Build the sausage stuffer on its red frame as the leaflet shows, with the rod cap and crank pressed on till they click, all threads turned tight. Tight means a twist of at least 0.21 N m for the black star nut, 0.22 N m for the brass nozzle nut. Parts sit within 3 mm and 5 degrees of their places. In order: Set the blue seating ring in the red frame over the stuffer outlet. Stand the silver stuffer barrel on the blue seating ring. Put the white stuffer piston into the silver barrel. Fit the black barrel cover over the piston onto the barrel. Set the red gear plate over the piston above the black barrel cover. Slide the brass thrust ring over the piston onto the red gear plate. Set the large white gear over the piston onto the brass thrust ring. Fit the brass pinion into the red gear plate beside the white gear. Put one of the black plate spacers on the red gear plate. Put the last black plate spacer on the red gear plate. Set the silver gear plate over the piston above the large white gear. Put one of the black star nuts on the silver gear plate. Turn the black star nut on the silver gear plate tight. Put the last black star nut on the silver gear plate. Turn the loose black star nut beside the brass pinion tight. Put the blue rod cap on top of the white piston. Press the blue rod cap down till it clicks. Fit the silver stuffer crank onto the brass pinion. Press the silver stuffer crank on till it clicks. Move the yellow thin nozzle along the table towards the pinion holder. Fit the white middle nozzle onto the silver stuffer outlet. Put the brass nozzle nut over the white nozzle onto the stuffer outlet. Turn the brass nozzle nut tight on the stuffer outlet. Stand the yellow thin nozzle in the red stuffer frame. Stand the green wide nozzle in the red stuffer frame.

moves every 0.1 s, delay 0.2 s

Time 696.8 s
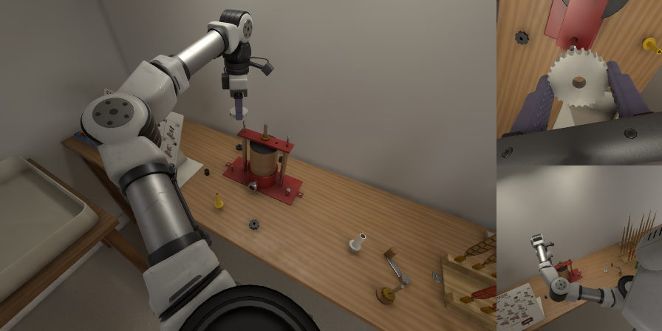C545 R496584394499600500507500400053e452546317

R517509489500503500500
R508513495500501500500
R503510498
R500505500
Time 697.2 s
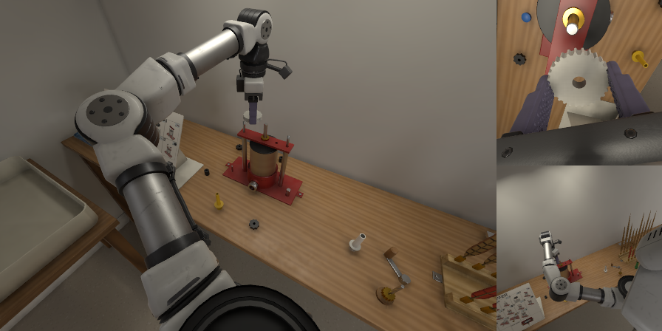C545 R506585387500600500500500400053e452545316

hold
hold
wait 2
R506500499
R512501499
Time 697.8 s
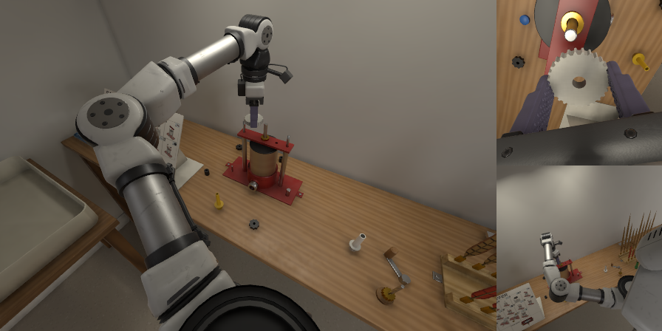C545 R506587387500600500500500400053e451546316

R520501500
R524502500
R518504500
R510506500
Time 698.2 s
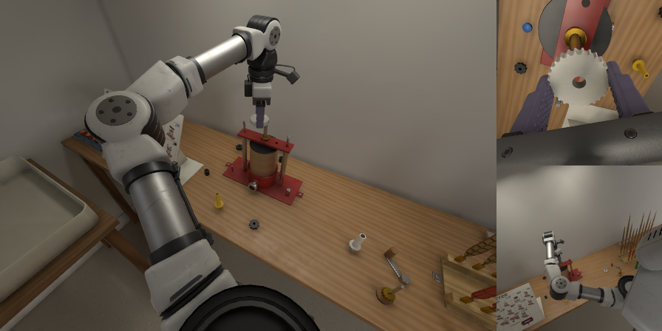C545 R513587387500600500500500400053e455546318

R503506500
R501506500
hold
hold
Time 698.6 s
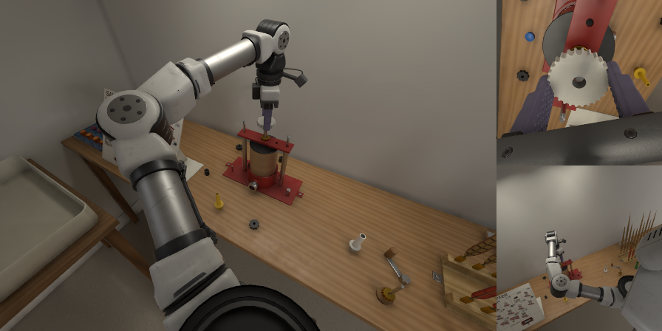C545 R515590387500600500500500400053e456547319

hold
R500504500
R500509500
R500516500
R500521500
